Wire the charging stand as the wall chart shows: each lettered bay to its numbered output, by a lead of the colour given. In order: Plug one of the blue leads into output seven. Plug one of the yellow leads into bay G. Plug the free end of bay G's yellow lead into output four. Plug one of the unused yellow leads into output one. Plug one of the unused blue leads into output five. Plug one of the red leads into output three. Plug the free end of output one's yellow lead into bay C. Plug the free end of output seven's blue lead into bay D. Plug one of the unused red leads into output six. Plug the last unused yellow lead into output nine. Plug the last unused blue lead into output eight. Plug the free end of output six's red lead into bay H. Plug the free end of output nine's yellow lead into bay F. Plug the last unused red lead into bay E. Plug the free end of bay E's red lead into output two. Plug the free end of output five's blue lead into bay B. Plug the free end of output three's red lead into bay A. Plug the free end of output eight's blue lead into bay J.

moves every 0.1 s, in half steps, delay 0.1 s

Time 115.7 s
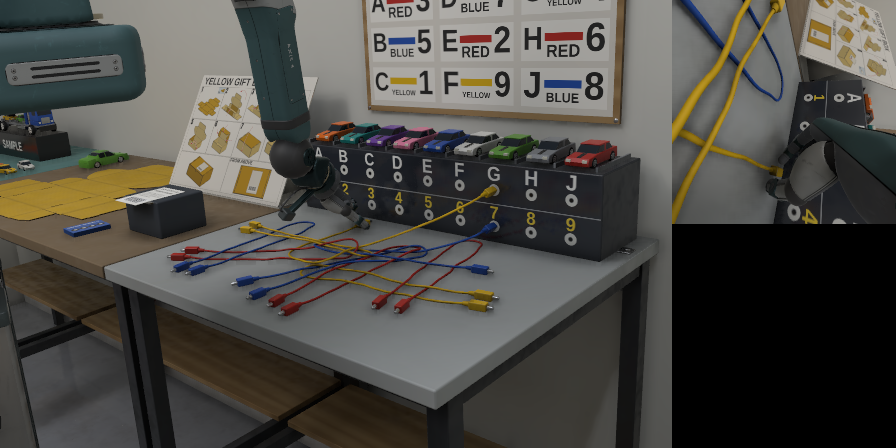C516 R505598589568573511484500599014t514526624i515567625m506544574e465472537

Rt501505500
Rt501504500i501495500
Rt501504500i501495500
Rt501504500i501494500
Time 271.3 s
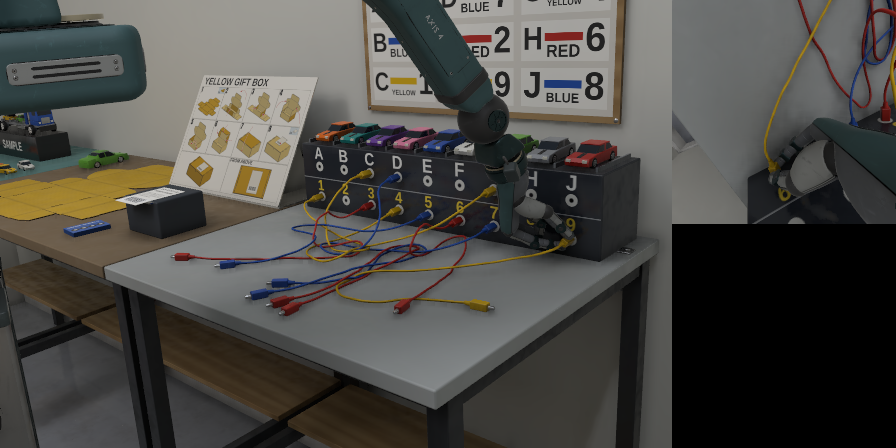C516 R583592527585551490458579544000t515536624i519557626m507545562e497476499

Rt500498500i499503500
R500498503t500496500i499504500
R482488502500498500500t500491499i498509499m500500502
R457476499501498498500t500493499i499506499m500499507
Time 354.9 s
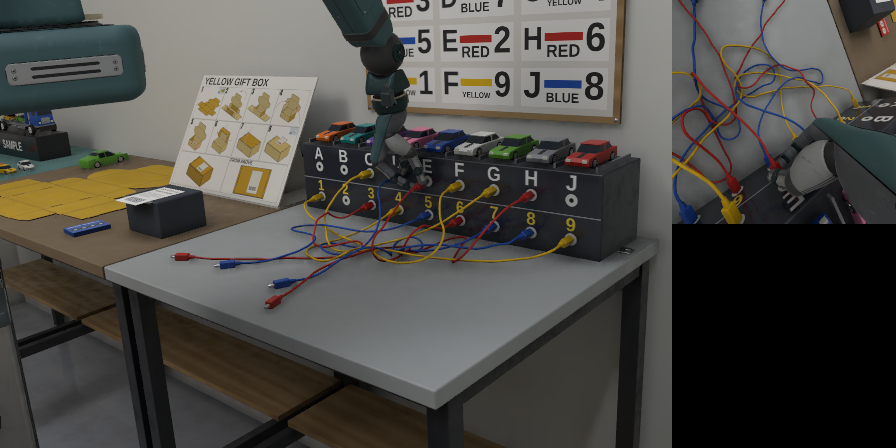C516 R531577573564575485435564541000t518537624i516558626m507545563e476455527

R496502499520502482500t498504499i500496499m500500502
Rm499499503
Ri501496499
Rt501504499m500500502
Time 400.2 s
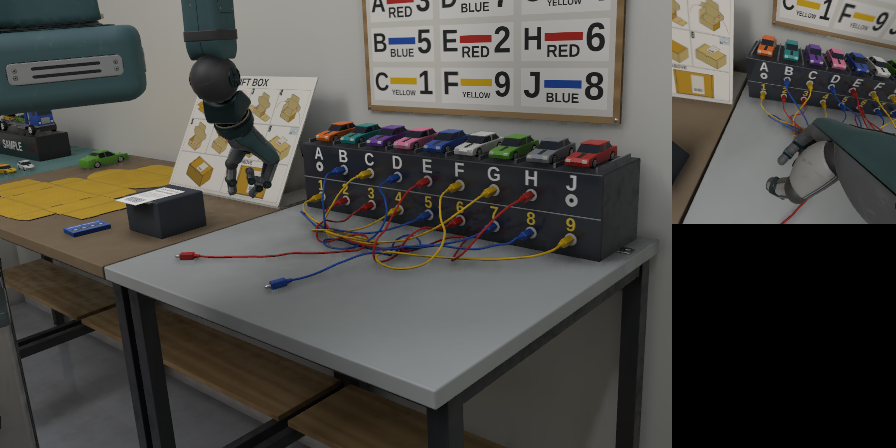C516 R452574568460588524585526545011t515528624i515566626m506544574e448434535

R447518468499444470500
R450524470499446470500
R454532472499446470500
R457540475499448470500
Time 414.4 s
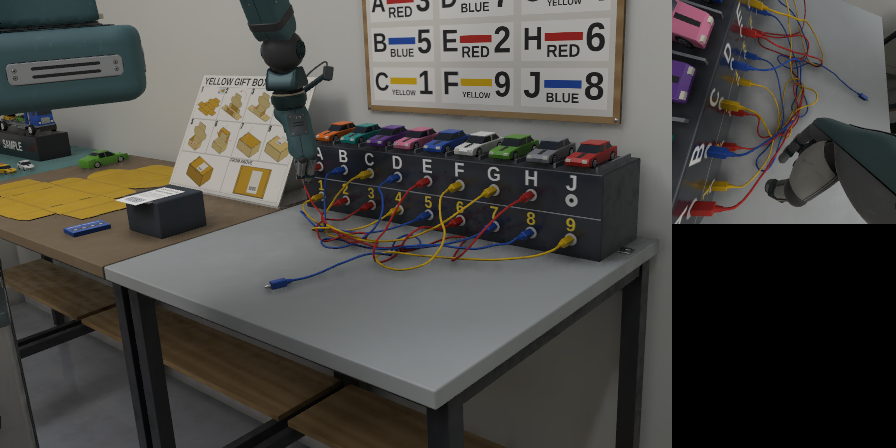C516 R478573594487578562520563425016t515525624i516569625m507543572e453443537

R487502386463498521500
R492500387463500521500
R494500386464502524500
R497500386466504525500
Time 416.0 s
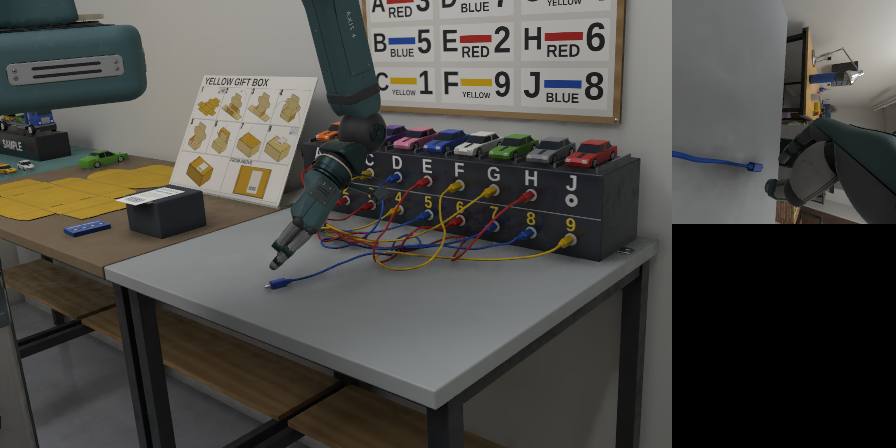C516 R472589515437576511483501401015t515525624i516569625m507543574e484463519

hold
hold
R497518500
R497536500500500497500t500504499i500496499m500500499
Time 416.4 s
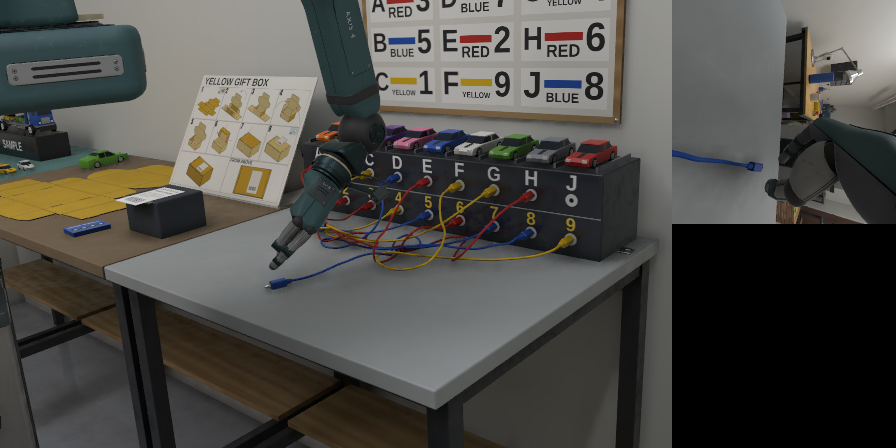C516 R472589516437577511483500401015t515525624i516569625m507543574e484463520

R498540499t500502500i500498500m499500500
R500532500t500505499i500494499m500500498
R500526500t500497501i500502501m500500501
R500522500t500497501
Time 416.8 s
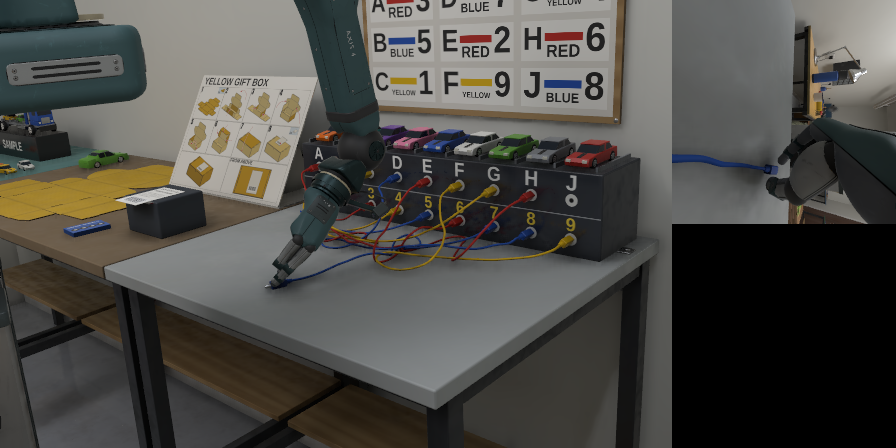C516 R472596516437577511483500401011t515528624i516566625m506543573e484469520

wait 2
Rt501498500i500503500
hold
Rt501504500i500497500
Ri500497501
hold
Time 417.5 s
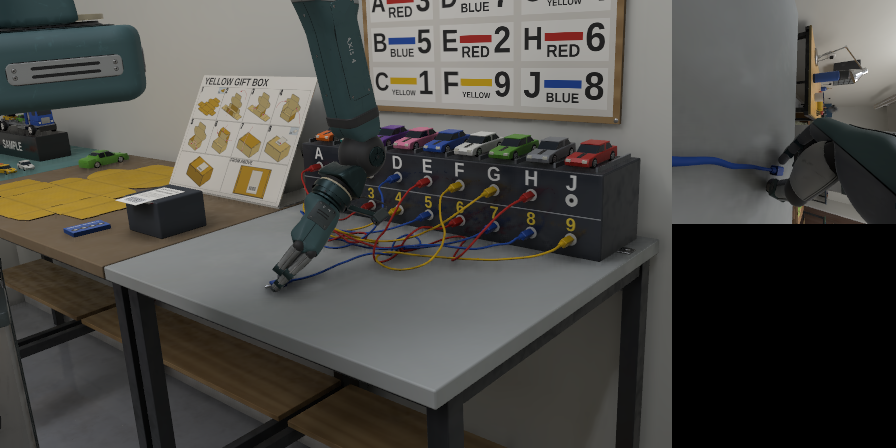C516 R472598516437577511483500401013t514527624i515567625m507543574e485471520

Rt501504500i501495500
Rt501504500i501493499
hold
Rt500504500i501493499
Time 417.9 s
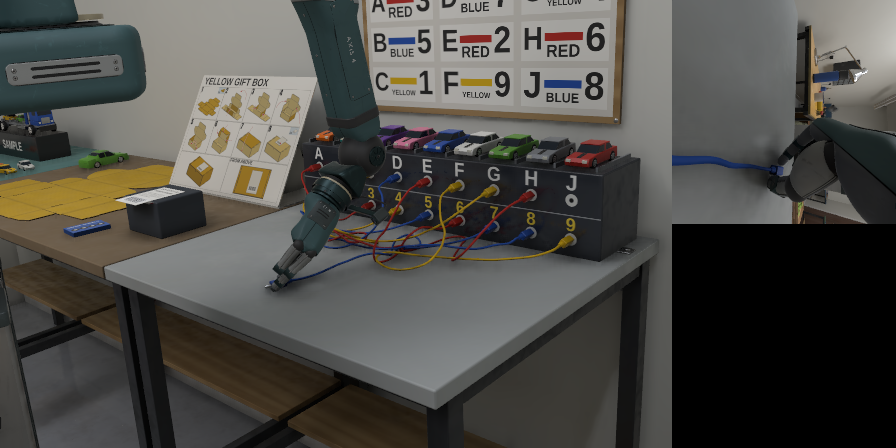C516 R472598516437577511483500401009t515530624i515566626m507543574e484471520

R501506498t501504500i501493500
Rt501504500
Rt500504500i501492499
Rt500504499i501491497
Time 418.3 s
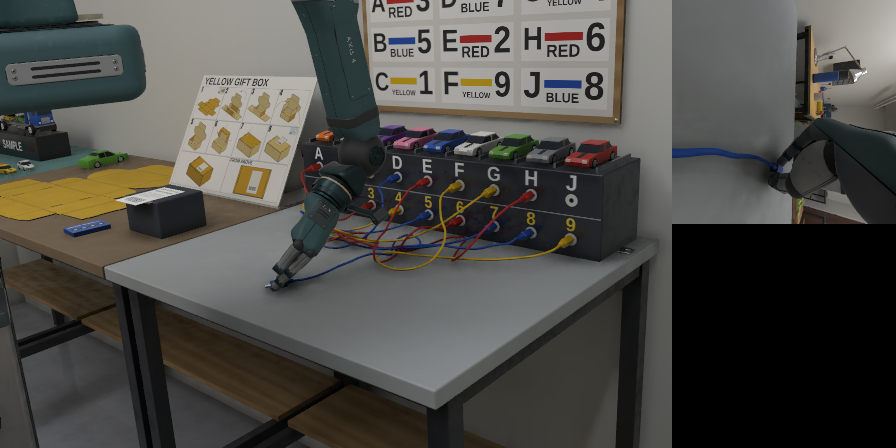C516 R472598516437577511483500401004t515534624i515563627m507543574e484471520

Rt501512495i503481493m500500497
Rt503521491i505473489
Rt503522490i505472488m500500497
Rm500500497
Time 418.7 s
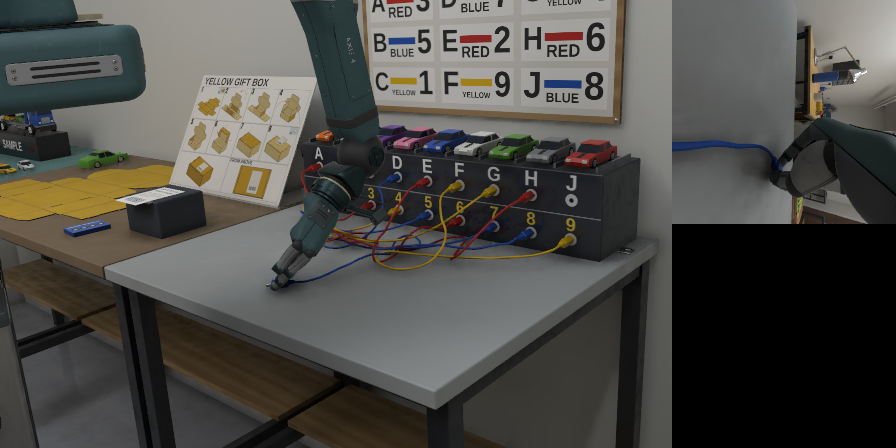C516 R471598515437577510483499401000t515539623i515561626m507543572e484472520

Rt502519492m500500497
Rm500500497
R504490501m500500497
R508470503501502498500
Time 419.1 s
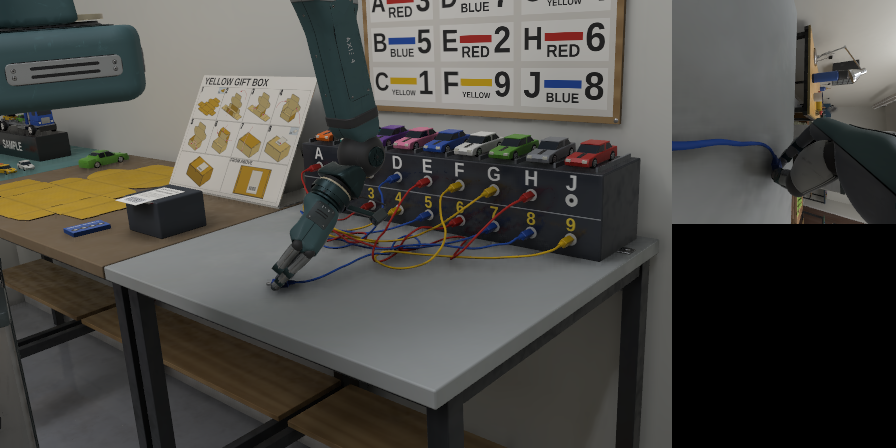C516 R471598515437577510483499401000t515542622i516559626m507543569e484472520

R517448500501504498500t502516494i503477490m500500497
R526442498500506500500t502509497i501484494m500500497
R520462499t502506498i500488496m500500497
R507486500t502509497i500487495m500501498
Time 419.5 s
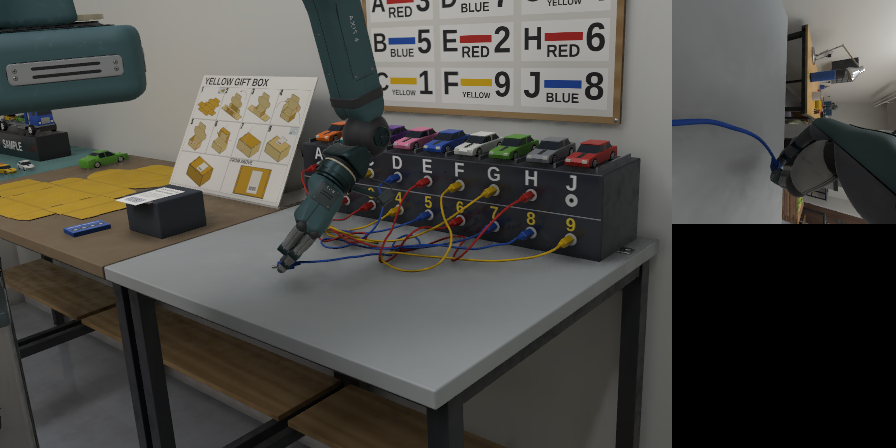C516 R475589516438578513480500402000t515539623i518558626m507544565e485463518

R500498500500500500500t502509497i502489496m500501498
R500500500
R503500500504498501500m500501499
R520496499521490505500
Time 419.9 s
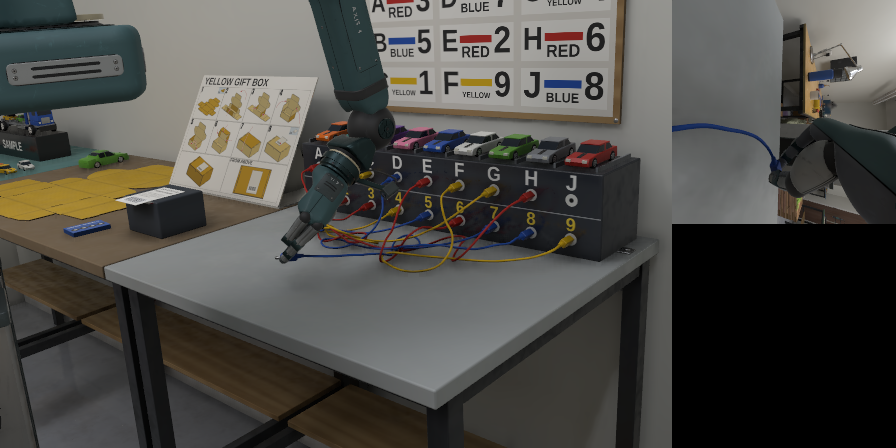C516 R476588516438578513479500402000t516537624i516558625m507545563e486462518

R538490498540480509500
R548486497552472510500
R549486496553468508500
R549486500550464506500
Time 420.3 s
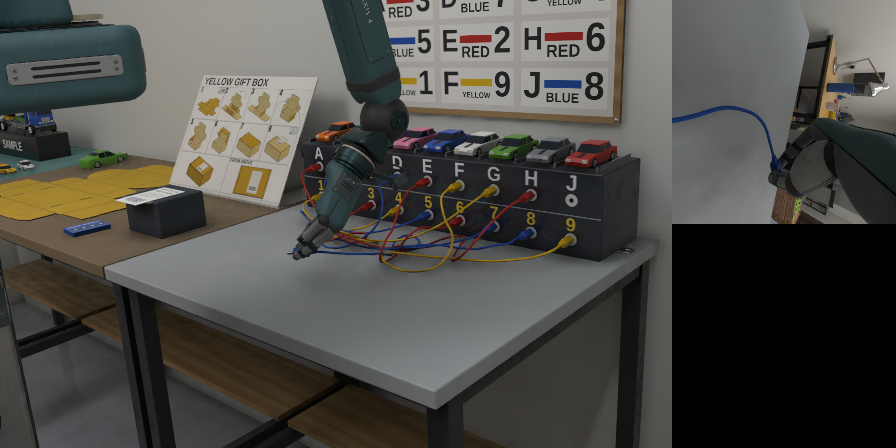C516 R482586516432570523491523403000t516537624i516559626m507545562e489458512

R548486502548462502500
R549486503546460501500
R548486502544456499500
R547486503543454498500
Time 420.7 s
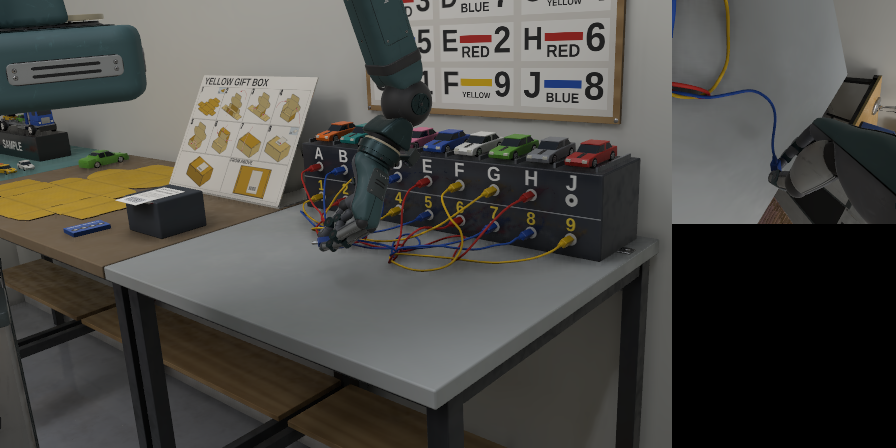C516 R492582516424559526514555417000t516537624i516559626m507545562e492453506

R545486505539454496500
R545484505538452495500
R545484502536450494500t500512496i502487496
R544486504532448493500t500511496i502489496
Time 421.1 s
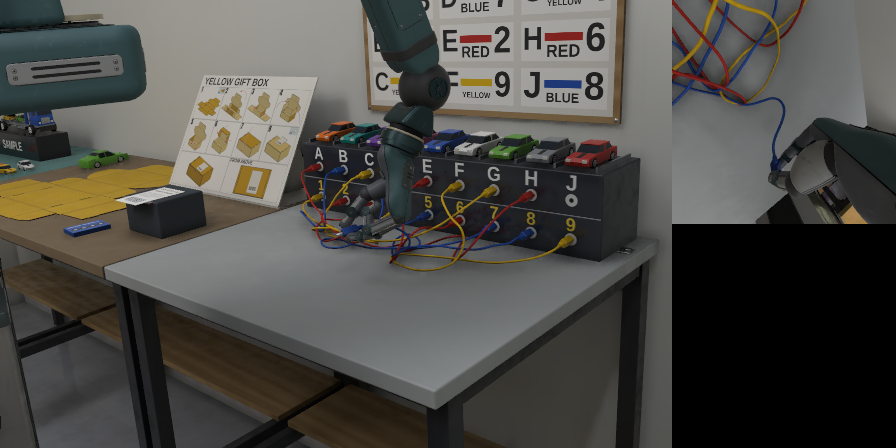C516 R501579516418555515539574445000t516537624i516559626m507545562e493450502

R543486505530448492500t500512496i502487496
R543486505529446491500t501514495i503484494
R544488504527446490500t501512496i502487495
R541490504524446490500t501514495i502485494
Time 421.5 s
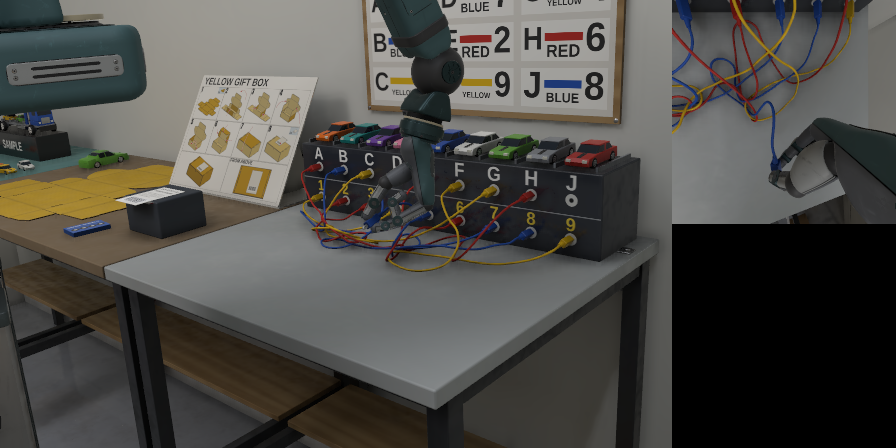C516 R509577517418557499556580476000t516537624i516559626m507545562e493447500

R541490504522444489500t501517494i502482493
R540492506521442488500t502519492i504480492
R540494506519444487500t502522491i504478491
R538494505518442485500t502524490i504475489
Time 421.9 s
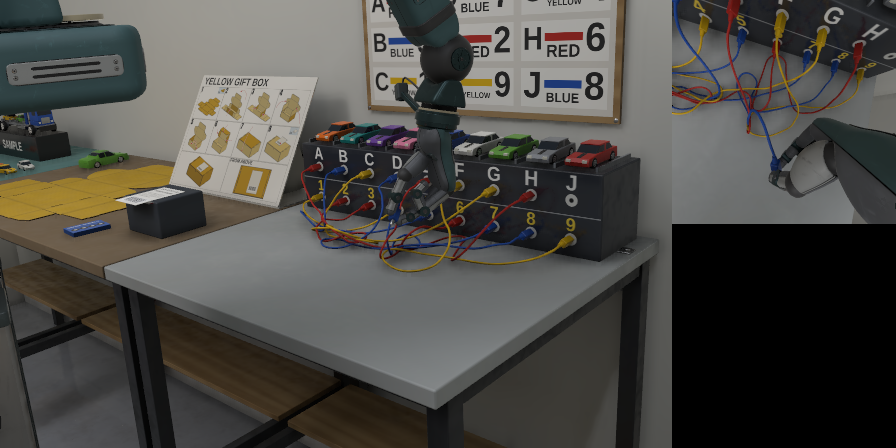C516 R519575517429566475564575519000t516537624i516558626m507545562e492446499

R539494503516442484500t503523490
R538496502513442485500
R537498504511442484500
R537498504510442482500
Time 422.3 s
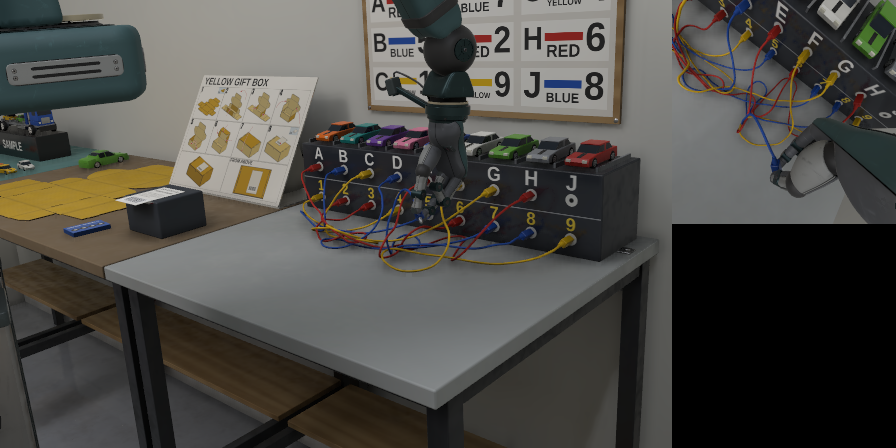C516 R527574517448575460558566548000t514538623i517559626m507545562e492444499

R537498504508442481500
R536498501507442480500
R536500501504442481500
R536500501502442480500
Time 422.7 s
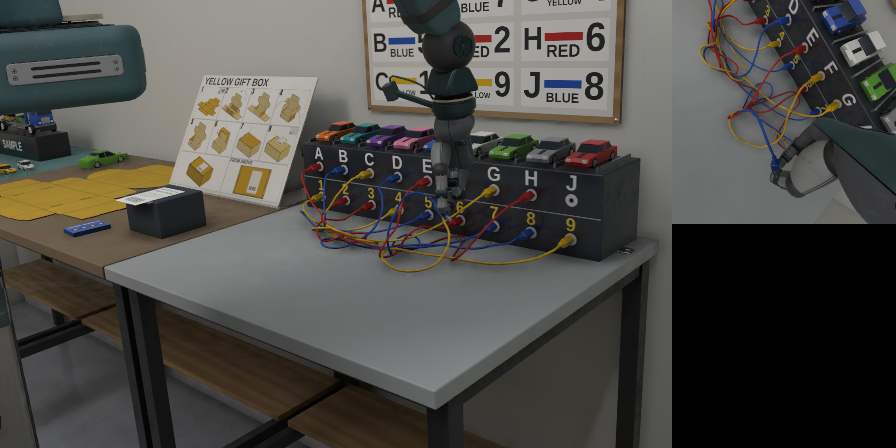C516 R537574517481583448537555575000t515538623i516559626m507545562e491443499

R536500501501442478500t505520491i504477490
R534500500497442476500t504519492i503479491
R536502498496444475500t503511496i502486495
R537502496494444474500t501509497i502488496
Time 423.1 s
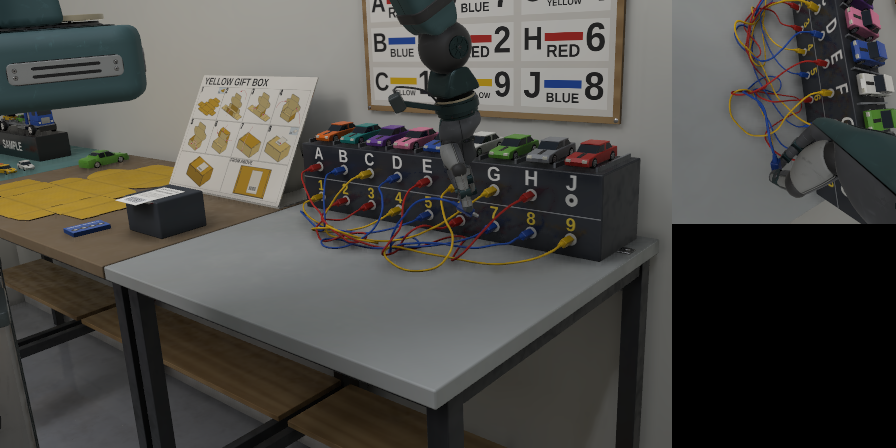C516 R545574517516584448512551585000t517538623i516559626m507545562e491442499

R538502498491444474500
R538502498490446473500
R538502498488446472500
R538504498486446471500
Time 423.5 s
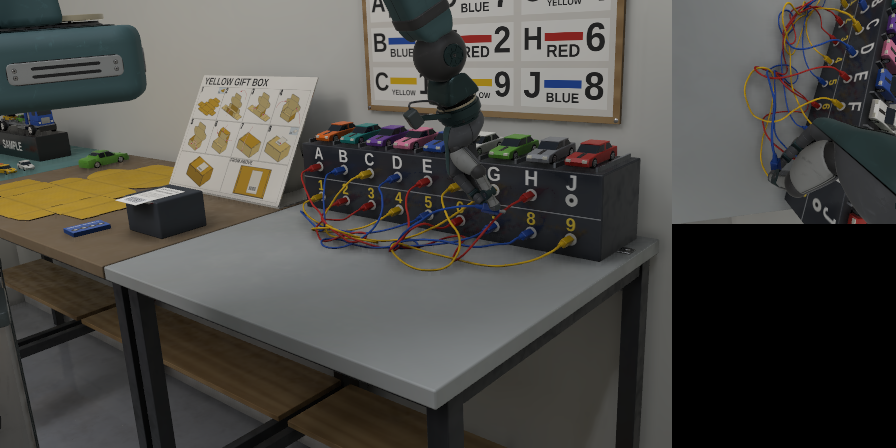C516 R555574517550575457488556582000t517537624i516559626m507545562e492443498

R539504496485448470500
R539504496482450470500
R539506496480450469500
R542506500479450468500
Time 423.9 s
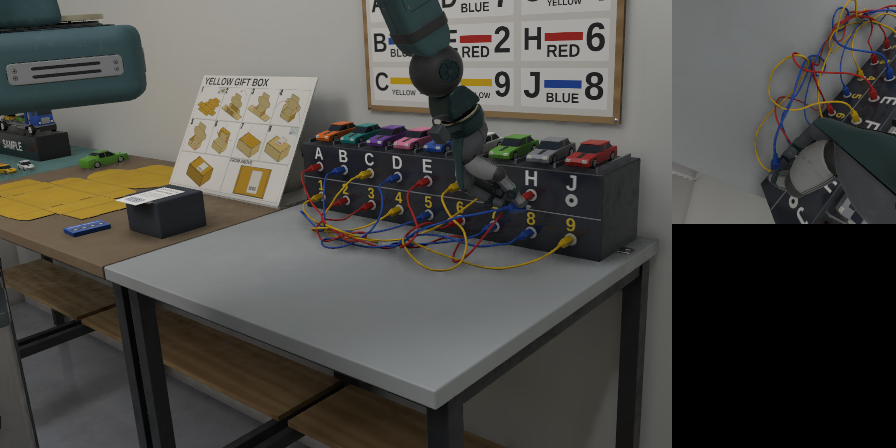C516 R564574518577558473473568568000t518537624i516559626m507545562e493446497

R542508503477454467500t499511496i502487495
R543510508477458469500t499510497i502488496
R541514512480464473500t499511496i502487495
R538514519485476482500t499510497i502488496
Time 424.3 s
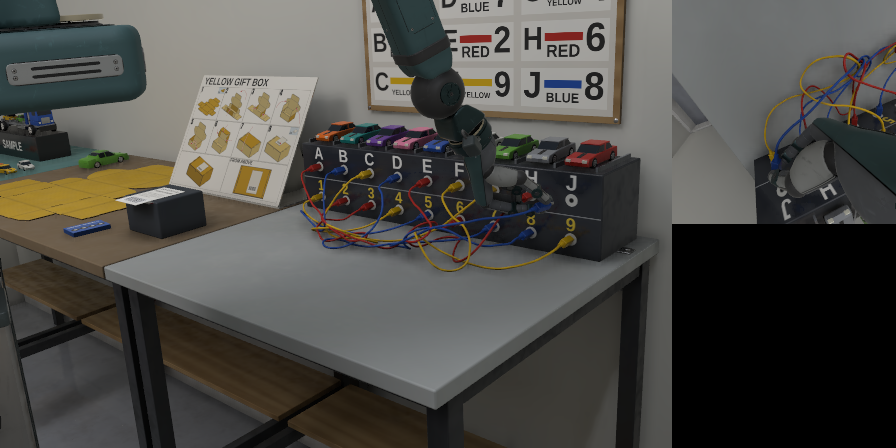C516 R572575519592538492470582549000t517537623i516559626m507545562e496453497

R532512525
R518508520498496499500
Rt499509497i502487496
hold
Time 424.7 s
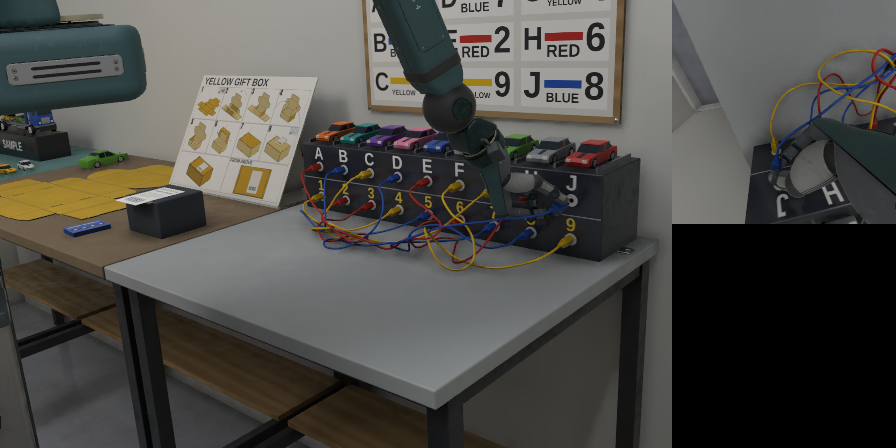C516 R579578524596529503472589537000t517537624i516559626m507545562e497459498

hold
hold
hold
hold
hold
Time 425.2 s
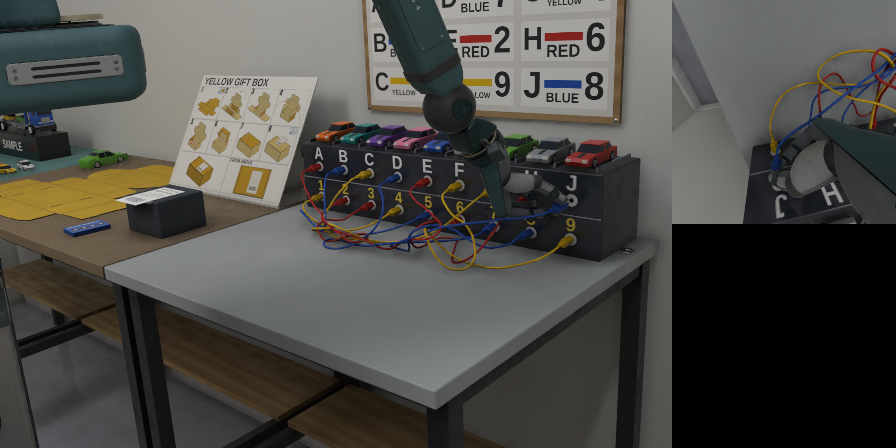C516 R579578524596529503472589537000t516537624i516559626m507545562e497459498

R503498500491492499500
R506498499483482496500
R507498500479476495500
R506498499481478496500
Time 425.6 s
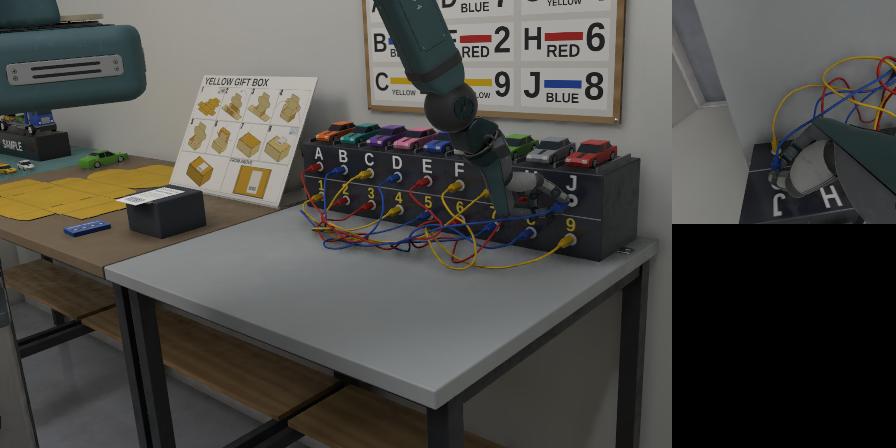C516 R580577524596527509471592528000t516537624i516559626m507545562e497459498

R503498500487486498500
hold
hold
hold
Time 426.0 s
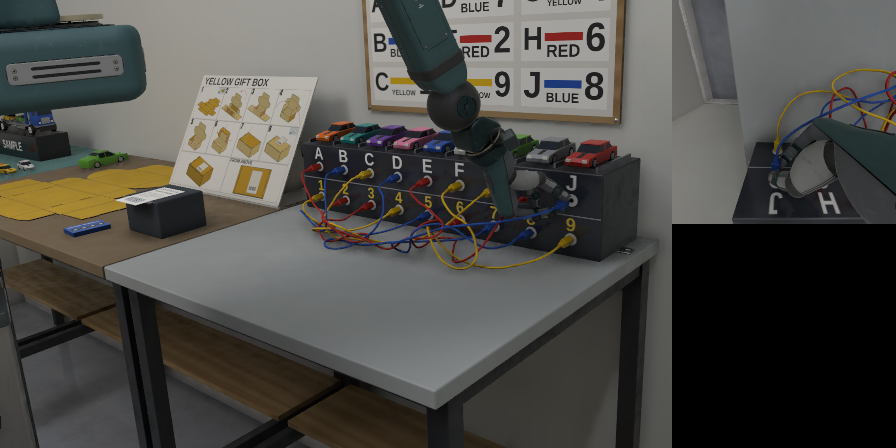C516 R581577524595527516470594519000t516537624i516559626m507545562e497459497

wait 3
R503502502500498497500
R505502506
R507502507
R509500509
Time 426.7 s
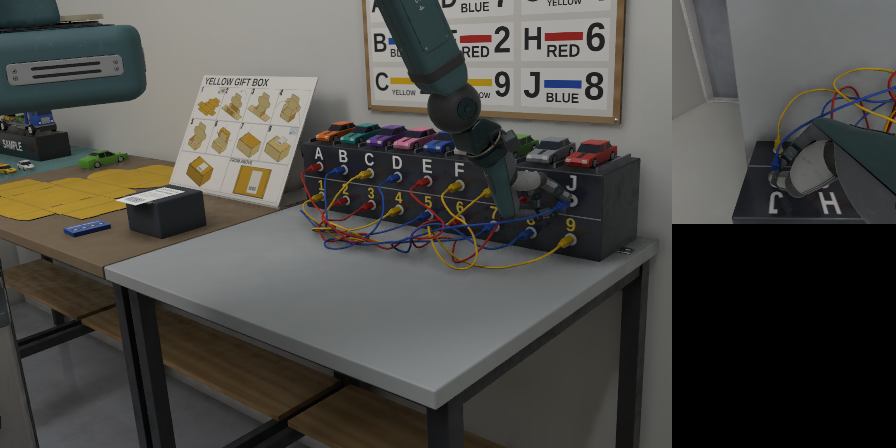C516 R581577525595526516471594518000t516537624i516559626m507545562e497460497

R507500507
R507498507499500502500
Rt500513496i503484494
Rt500515495i503482493
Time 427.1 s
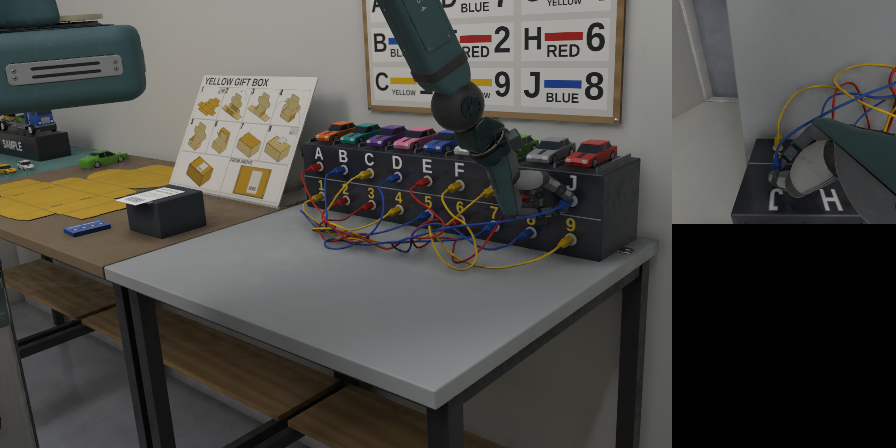C516 R582577526595527516470594518000t516537624i516559626m507545562e497461498

Rt501518493i504479491
Rt501520492i504477490
R505498503t502526488i505471486
R508498506500500503500t503530485i504467482
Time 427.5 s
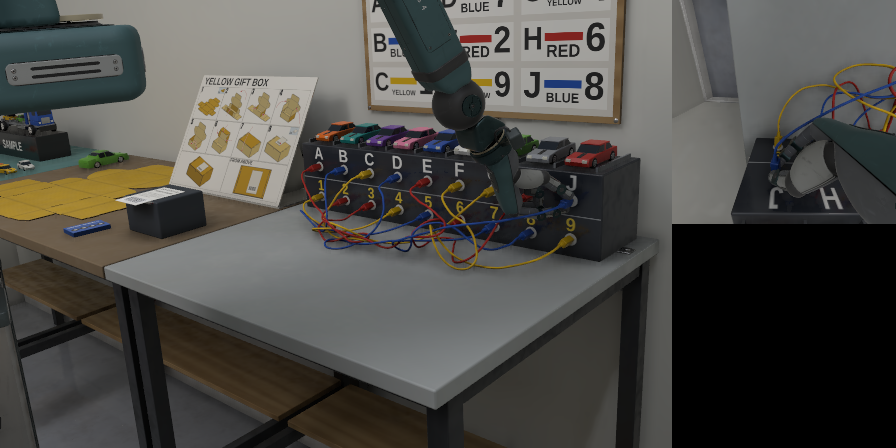C516 R583577526595527516470594518000t517538624i519558626m507545562e497461498

R511496508499500504500t503531485i505466482
R515496510499500504500
R515494510i507466482
R515494510500500500500
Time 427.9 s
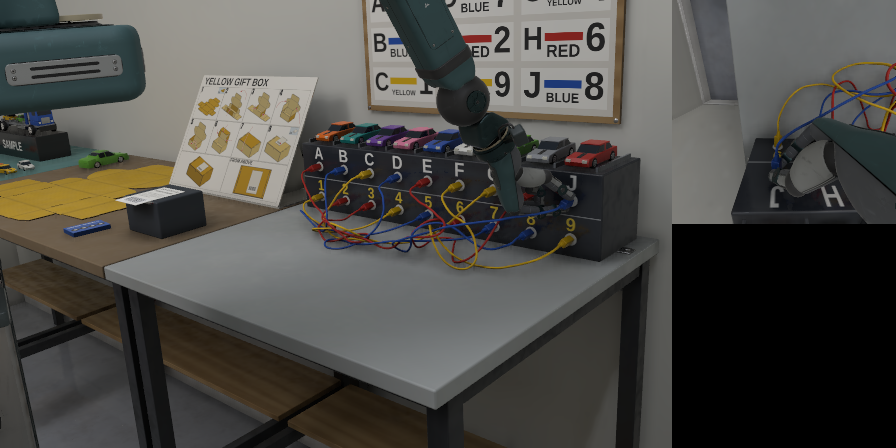C516 R583577527594530516467593517000t517539623i516559626m507545562e497461498

R516494509
hold
hold
R516494511502502501500
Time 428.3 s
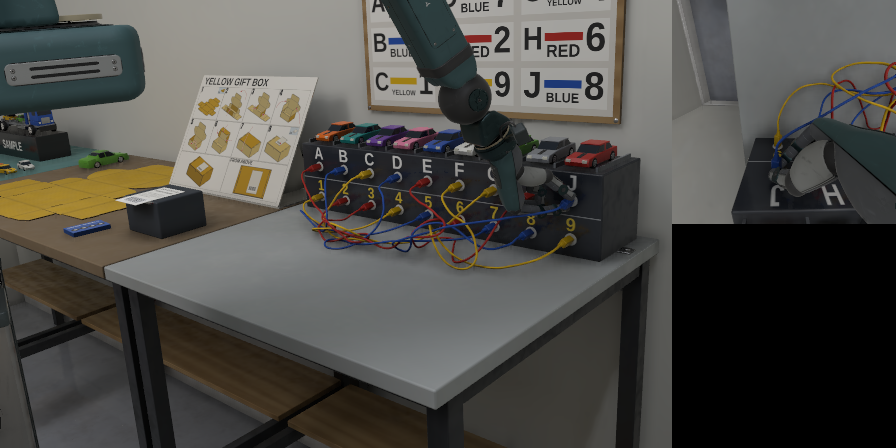C516 R583577527594531516467593517000t518539623i516559626m507545562e497461498

R518494513502504504500
R518494513502504504500
R516494509503504502500
R516494509
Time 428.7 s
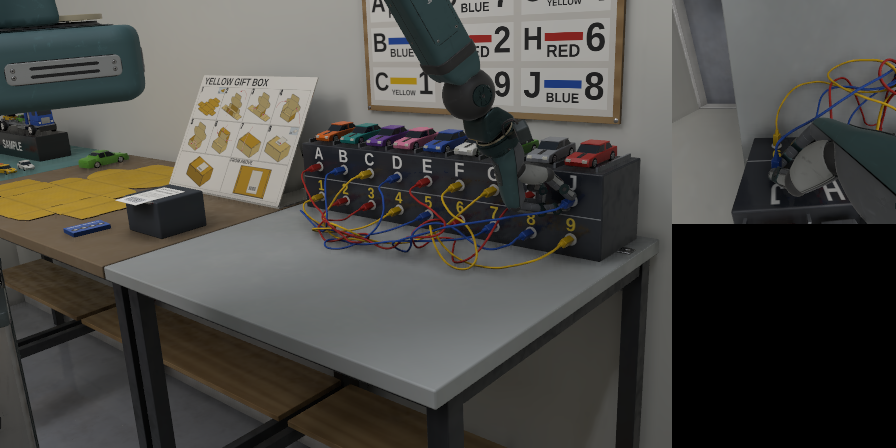C516 R584577527593534514464591519000t518540623i516559626m507545562e497461498

hold
hold
R505498503500500500500t501528487i507466483
R497502498t501526487i506468484
R495502497t501525488i506469485
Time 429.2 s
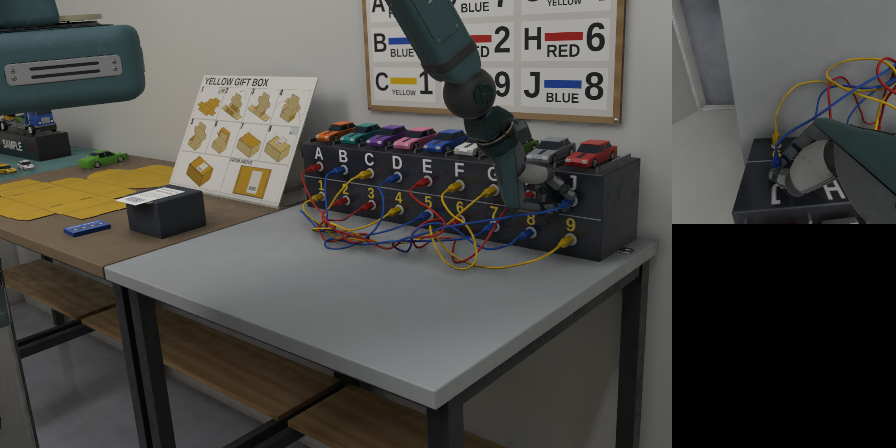C516 R584577528593535513463591520000t518540623i516559626m507545562e497461498

Rt501525489
Rt501522491i505472488
Rt501524489i506470486
hold
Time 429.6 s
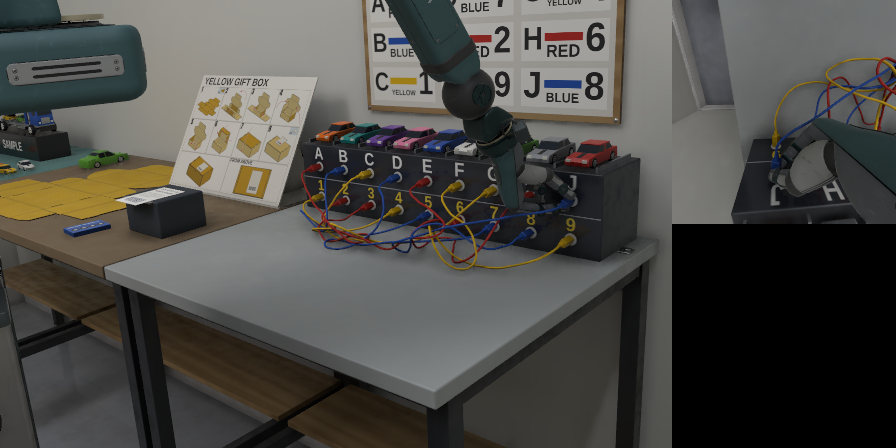C516 R583577527593534513464591520000t517538624i516559626m507545562e497460498

hold
R500500500t501522491i505474489m500499501
R500500503t500510496i503486494m500498504
R502500504t498495500i500501499m500500506
R499500502t498490500i500506499m500499507
R479492495t497489501i499507500
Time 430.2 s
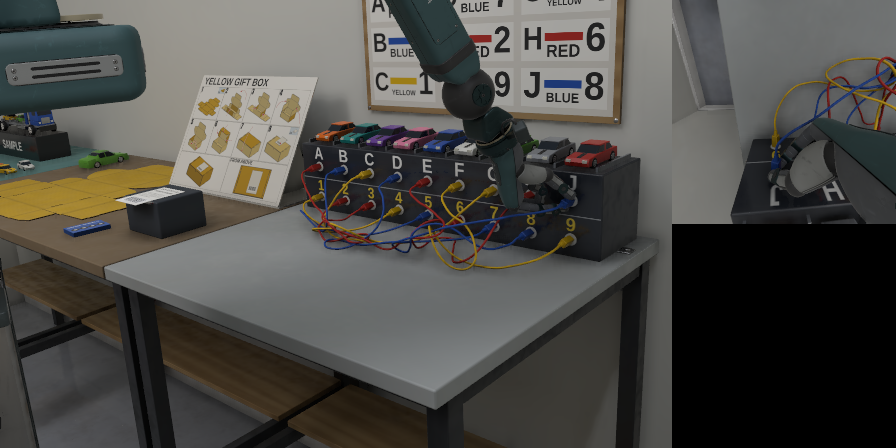C516 R583577528593535513463591520000t518537624i516559626m507544566e497461498

R457484485t497490501i499507500m499500503
R441480466507512505500t499496501i500503500m499500504
R438480449513528509500t500501500i499500500m500500503
R442476440521540512500i500499500
